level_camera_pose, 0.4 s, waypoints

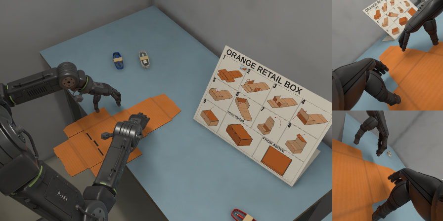R -107 1040 805, 5 98 19, 16 -19 97, 81, tips 12 -10 103, 18 89 104, 3 90 105, -11 90 102, -24 88 86. L -215 1022 908, 10 99 -9, -92 6 -38, 67, tips 13 0 104, 18 -80 106, 3 -80 105, -10 -80 102, -23 -80 90. Base. Camera 1878, 0 75 66, 100 0 0
R473760451505598519516481597081t500500500i500500500m500500500r500500500l500500500 L446755477510599491408506462067t500500500i500500500m500500500r500500500l500500500 B500500500

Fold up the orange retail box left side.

R466761446498600503487496599081 L431755472511594468412495453067t500501500
